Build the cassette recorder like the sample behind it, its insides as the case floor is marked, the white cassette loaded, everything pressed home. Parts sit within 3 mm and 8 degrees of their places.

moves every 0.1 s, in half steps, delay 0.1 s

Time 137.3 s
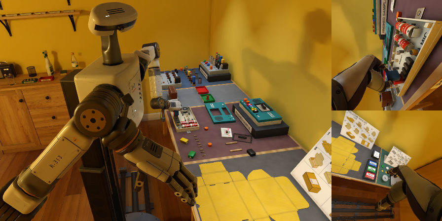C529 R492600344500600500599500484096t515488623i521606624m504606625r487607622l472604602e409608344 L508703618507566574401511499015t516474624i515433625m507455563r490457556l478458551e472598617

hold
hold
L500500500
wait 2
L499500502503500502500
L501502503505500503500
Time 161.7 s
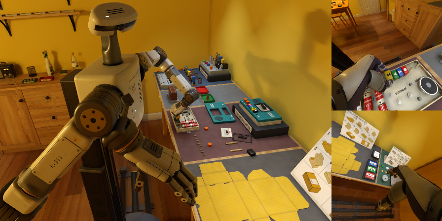C529 R492600344500600500599500484096t515488623i521606624m504606625r487607622l472604602e409608344 L510704607510585551599486505013t515473624i515433626m507455563r490457556l478459551e481606614

hold
hold
hold
L502500501
L502500504496498502500
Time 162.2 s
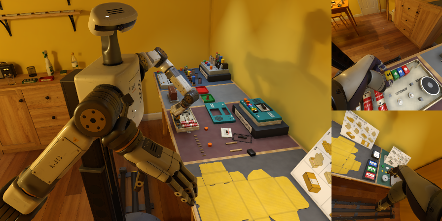C529 R492600344500600500599500484096t515488623i521606624m504606625r487607622l472604602e409608344 L509704607510585551599486505013t515473624i515433626m507455563r490457556l478459551e482607614

L501502506495496504500
L501506506494496506500
L499510504495496504500
L499510502
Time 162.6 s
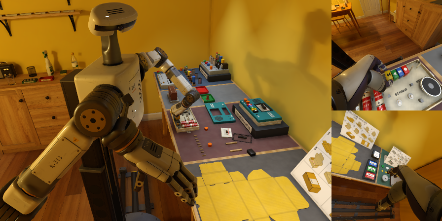C529 R492600344500600500599500484096t515488623i521606624m504606625r487607622l472604602e409608344 L509705608507587549599488507013t515473624i515433626m507455563r490457556l478459551e482607614

L500512500
L500512500
L500514500
L500514500
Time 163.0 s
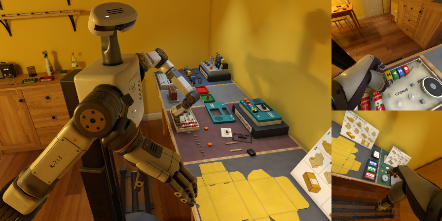C529 R492600344500600500599500484096t515488623i521606624m504606625r487607622l472604602e409608344 L509707608506588548599489509013t515473624i515433625m507455563r490457556l478459551e482609613

L500512500
L500512500
L500512500
L501512498
